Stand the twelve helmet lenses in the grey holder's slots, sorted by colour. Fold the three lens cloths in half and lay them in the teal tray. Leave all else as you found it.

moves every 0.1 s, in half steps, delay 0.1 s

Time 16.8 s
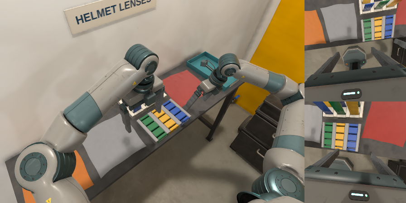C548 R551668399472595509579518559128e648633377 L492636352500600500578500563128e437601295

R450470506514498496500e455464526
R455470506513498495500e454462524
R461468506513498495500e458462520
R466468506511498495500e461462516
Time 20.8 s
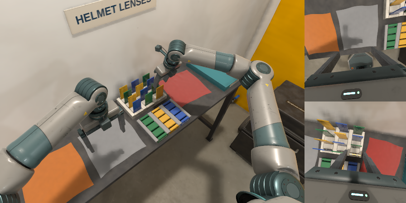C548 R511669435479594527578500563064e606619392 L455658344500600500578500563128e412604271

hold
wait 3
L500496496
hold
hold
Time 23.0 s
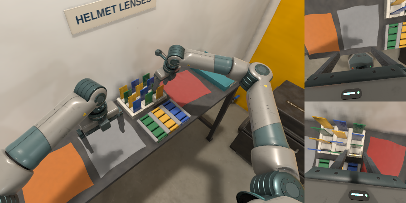C548 R511675435479594527578500562064e607621393 L455658343500600500578500563128e412604271

R501512497
R500512496
R498512496
R498512496
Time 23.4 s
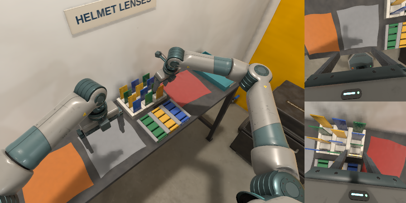C548 R511677435479594527578500562064e607623393 L455658343500600500578500563128e412604271

R499512498
R501512497
R501512497
R501512497e498502501
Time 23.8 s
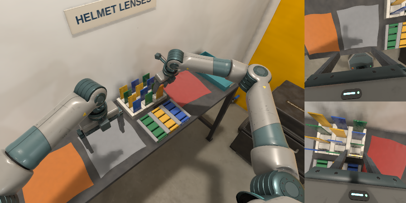C548 R511680435479594527578500562064e607624393 L455658343500600500578500563128e412604271

R498512496
R498512496
R498512496
hold
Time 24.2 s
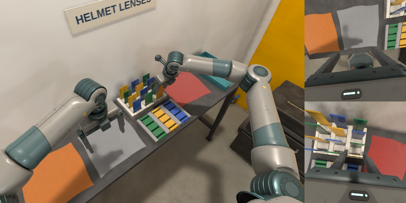C548 R511682435479594527578500562064e607624393 L455658343500600500578500563128e412604271

R501504497
hold
hold
hold
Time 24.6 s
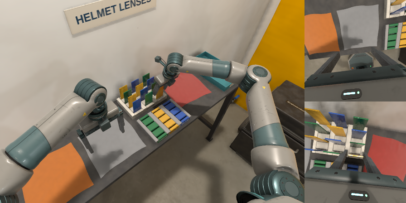C548 R511683435479594527578500562064e607624393 L455658343500600500578500563128e412604271

R499498498500500500496
hold
R499498498500500500496
hold
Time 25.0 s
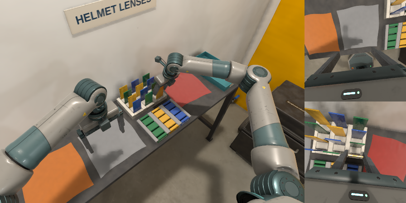C548 R511684435479594527578500562056e607624393 L455658343500600500578500563128e412604271

R500496496500500500496
hold
R500496496500500500496
hold
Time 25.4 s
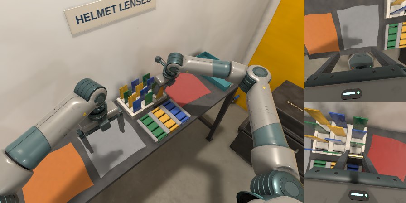C548 R511684435479594526578500562051e607624393 L455658343500600500578500563128e412604271

hold
hold
R499498498500500500496
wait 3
R499488498
R499478498
R499464498
R500454496502500499500
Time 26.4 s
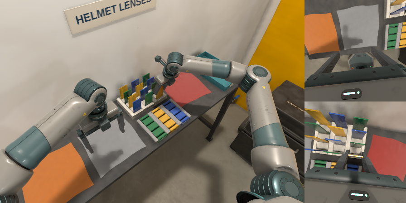C548 R511682435479594526578500562051e607624393 L455658343500600500578500563128e412604271

R505444491
R508440483
R518454466
R524472450
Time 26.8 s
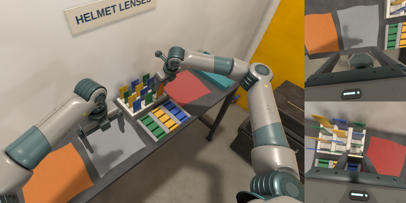C548 R512673434479594527578500562051e608620392 L455658343500600500578500563128e412604271

R521486437
R510494431
R489496429e497492499
R473498431e481488502
